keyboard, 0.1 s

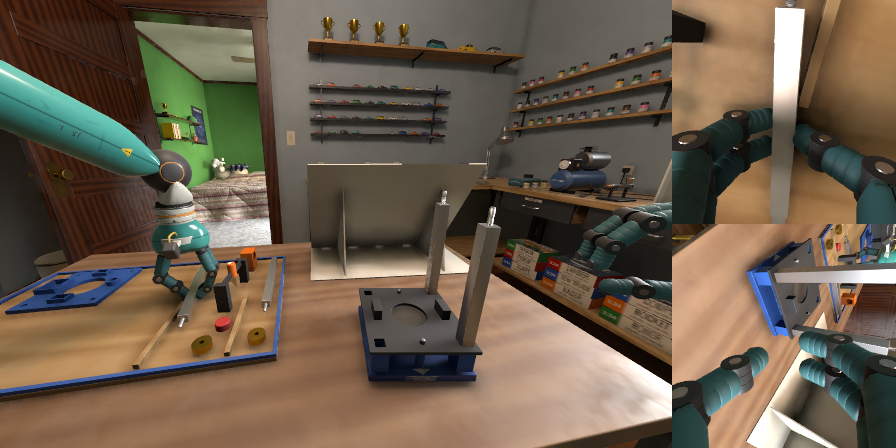R 312 126 229, -75 59 30, -55 -81 22, 22, tips 0 -20 146, 12 19 146, -12 19 146. L -289 262 392, 0 100 0, -94 0 -34, 10, tips 0 13 143, 12 -13 146, -12 -13 145. Base. Head 19 17. Camera 285, 0 30 96, 100 0 0

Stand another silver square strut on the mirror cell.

R> x1 L> r7 x10
